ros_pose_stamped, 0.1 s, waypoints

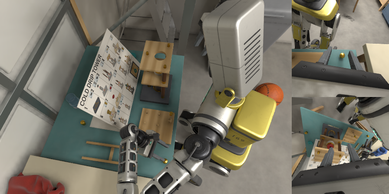R 218 -130 398, 18 25 -95, -81 58 0, 44. L 156 254 108, -73 -13 -67, -18 98 0, 52. Base. Camera 112 405 971, 28 -36 -89, -85 -53 -5
right_pose: {position: {x: 0.2181, y: -0.1296, z: 0.3978}, orientation: {x: -0.453, y: 0.878, z: 0.070, w: 0.136}}
right_gripper: {position: 0.0440}
left_pose: {position: {x: 0.1561, y: 0.2536, z: 0.1078}, orientation: {x: 0.081, y: -0.909, z: 0.038, w: 0.407}}
left_gripper: {position: 0.0523}
base: {forward: 0.0000, left: 0.0000, turn_left: 0.000}

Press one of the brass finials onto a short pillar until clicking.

right_pose: {position: {x: 0.2190, y: -0.1292, z: 0.3978}, orientation: {x: -0.453, y: 0.878, z: 0.069, w: 0.136}}
left_pose: {position: {x: 0.1395, y: 0.2712, z: 0.0742}, orientation: {x: 0.032, y: -0.907, z: 0.015, w: 0.420}}
base: {forward: -0.0007, left: 0.0000, turn_left: 0.000}
